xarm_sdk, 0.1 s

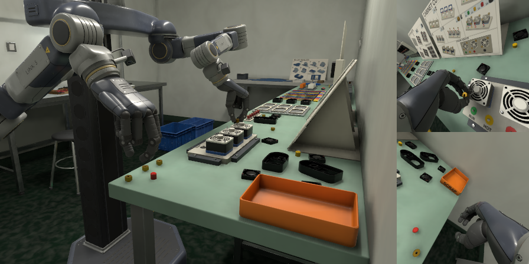R 450 -416 100, 0 0 -100, 100 0 0, 23, tips 15 28 124, 24 66 126, 6 66 125, -10 40 66, -22 39 59. L 461 83 71, 0 1 -100, -68 -73 -1, 8, tips 16 -36 124, 24 -59 125, 6 -58 125, -10 -40 64, -21 -39 58. Base. Camera 775 -791 267, -45 85 -26, 88 47 0
right.set_servo_cartesian([450.2, -415.6, 99.7, -179.8, 0.1, 90.0])
right.set_gripper_position(207)
right.move_thumb(15.2, 27.7, 124.3)
right.move_index(23.9, 66.2, 125.6)
right.move_middle(6.4, 65.8, 125.5)
right.move_ring(-9.7, 40.4, 66.1)
right.move_little(-21.7, 39.4, 59.2)
left.set_servo_cartesian([460.8, 83.2, 70.6, -179.6, 0.1, -42.9])
left.set_gripper_position(67)
left.move_thumb(15.9, -35.7, 124.0)
left.move_index(23.6, -58.9, 124.8)
left.move_middle(6.4, -57.7, 125.1)
left.move_ring(-10.0, -40.3, 63.9)
left.move_little(-21.0, -39.1, 57.6)
base.move(0.0, 0.0, 0.0)

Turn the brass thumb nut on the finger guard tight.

right.set_servo_cartesian([450.3, -415.6, 99.6, -179.8, 0.1, 90.0])
right.move_thumb(14.9, 27.6, 124.3)
right.move_index(23.7, 66.3, 125.3)
right.move_middle(6.4, 66.3, 125.4)
right.move_ring(-9.7, 40.4, 66.5)
right.move_little(-21.4, 38.9, 60.1)
left.set_servo_cartesian([461.8, 83.6, 71.2, -179.9, 0.1, -59.8])
left.set_gripper_position(0)
left.move_thumb(16.3, -48.1, 119.7)
left.move_index(22.6, -53.0, 122.8)
left.move_middle(6.2, -53.1, 123.0)
left.move_ring(-10.0, -40.2, 61.0)
left.move_little(-20.0, -39.1, 55.2)
base.move(-0.1, 0.1, 0.0)
